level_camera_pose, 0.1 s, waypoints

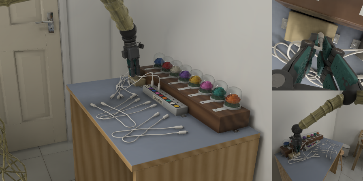R -1 519 1653, 15 99 8, 42 1 -91, 11. Base. Camera 591, 1 35 94, 100 -1 0
R500630663515599508542501409011 B500500500

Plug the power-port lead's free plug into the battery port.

R500633663515599508542500409000
